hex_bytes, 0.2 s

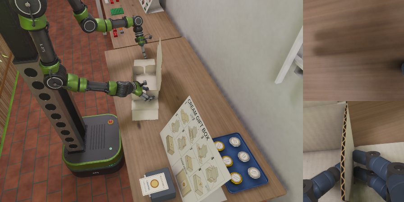R -41 1028 962, 73 69 4, 3 1 -100, 0, tips 0 -10 144, 12 6 147, -12 4 145. L -90 1019 1448, 21 95 25, 3 25 -97, 126, tips 0 73 146, 12 -74 147, -12 -74 146. Base. Camera 1052, -3 74 67, 100 4 0

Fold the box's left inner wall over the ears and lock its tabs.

800800800800800800FFF80080080080080080080080080080980C7E7800800800000800800800800800800800800800800800800
